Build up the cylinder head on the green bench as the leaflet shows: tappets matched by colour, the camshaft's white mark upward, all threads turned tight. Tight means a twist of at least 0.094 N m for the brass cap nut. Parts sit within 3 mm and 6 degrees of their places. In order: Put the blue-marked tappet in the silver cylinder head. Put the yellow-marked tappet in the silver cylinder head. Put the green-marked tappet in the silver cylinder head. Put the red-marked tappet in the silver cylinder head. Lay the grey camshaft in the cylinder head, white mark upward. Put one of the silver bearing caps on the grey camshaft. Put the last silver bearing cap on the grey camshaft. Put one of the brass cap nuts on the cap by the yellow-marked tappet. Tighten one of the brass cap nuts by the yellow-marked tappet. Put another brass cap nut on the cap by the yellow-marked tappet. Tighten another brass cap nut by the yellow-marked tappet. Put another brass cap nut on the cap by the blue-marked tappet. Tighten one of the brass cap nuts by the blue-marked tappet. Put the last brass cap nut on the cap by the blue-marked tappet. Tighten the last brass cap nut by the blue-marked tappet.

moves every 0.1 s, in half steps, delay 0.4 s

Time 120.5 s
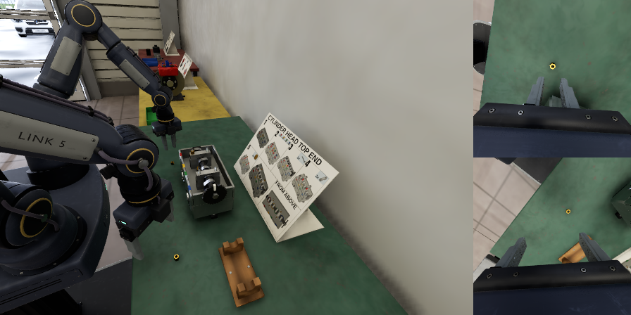C536 R460610322500600500538500593093e412504280 L433640452500600500574500568027e386520451

hold
hold
hold
hold
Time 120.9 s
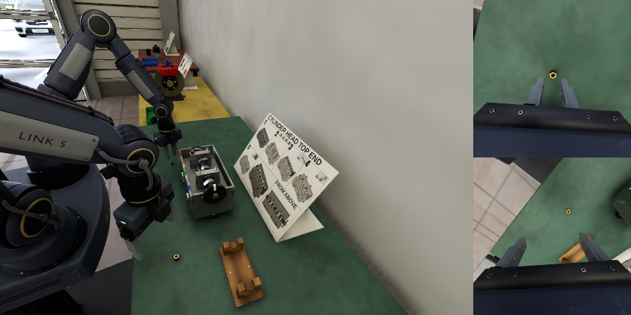C536 R460610322500600500538500593093e412504280 L433647452500600500567500575027e390523451

L500500500
hold
L498500499
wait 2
L498510499500488500500
L499524502500476500500
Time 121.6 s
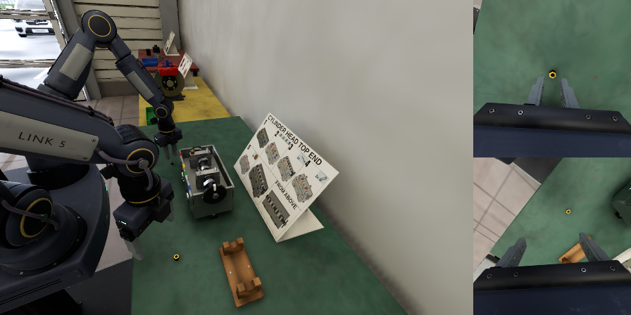C536 R460610322500600500538500593093e412504280 L433647452500600500567500574027e390523451

L499532502500476500500
L499534502500484500500
L498530499
L498526499
L499514497
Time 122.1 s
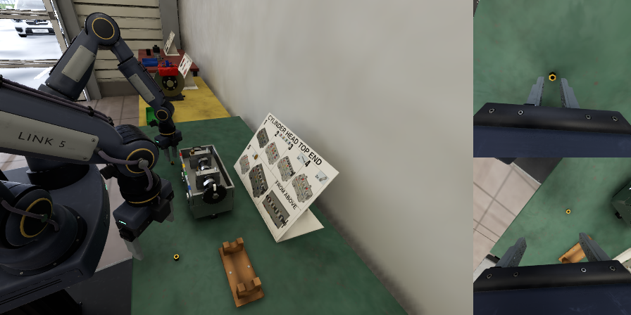C536 R460610322500600500538500593093e412504280 L433652452500600500556500583027e394525451

hold
hold
L498498499500500500473
hold
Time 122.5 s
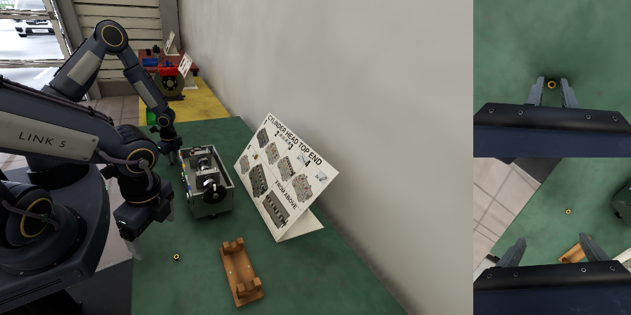C536 R460610322500600500538500593093e412504280 L433658452500600500554500584027e397529452

hold
hold
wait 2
L498496499500498500500
L498474499500494500500
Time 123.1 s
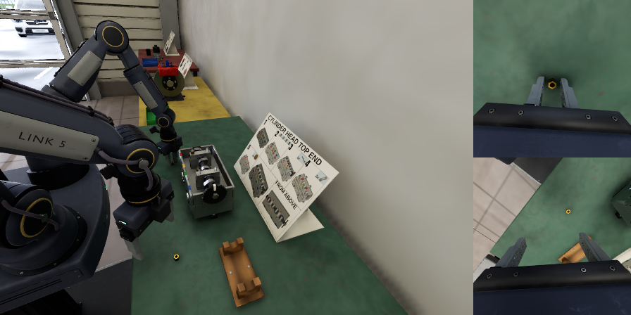C536 R460610322500600500538500593093e412504280 L433657452500600500554500584015e397529452

L498448499501488498500
L498422499501478498500
L498404499500468500500
L503404497499464502500
